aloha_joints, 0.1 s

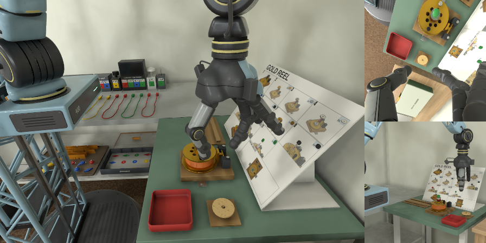R joints 38 24 7 112 -4 43 -47, 564 -320 183, 1 -1 -100, 95 31 1, 50, tips 0 -46 176, 30 125 157, 0 27 178, -30 125 157. Torso joints 485. Camera 444 -643 420, 9 88 -47, 99 -12 -4
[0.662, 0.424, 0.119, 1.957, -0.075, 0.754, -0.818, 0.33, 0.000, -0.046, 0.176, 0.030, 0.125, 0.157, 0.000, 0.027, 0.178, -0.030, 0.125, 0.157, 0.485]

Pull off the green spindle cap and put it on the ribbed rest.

[0.614, 0.416, 0.077, 1.975, -0.053, 0.743, -0.649, 0.25, 0.000, -0.034, 0.176, 0.030, 0.125, 0.157, 0.000, 0.026, 0.178, -0.030, 0.125, 0.157, 0.485]
